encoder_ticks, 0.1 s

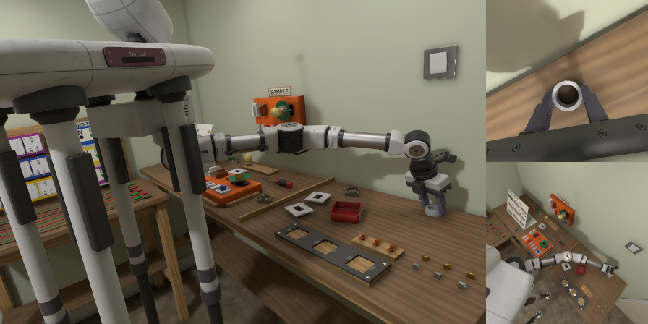R joints 43 90 99 44 100 71 127, 597 -674 24, 27 -21 -94, -61 -79 0, 44. Torso joints 644. Base. Camera -395 -673 465, 80 54 -26, 53 -84 -13
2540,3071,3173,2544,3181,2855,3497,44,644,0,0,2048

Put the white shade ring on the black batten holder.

2536,3078,3171,2551,3179,2861,3496,39,644,0,0,2048
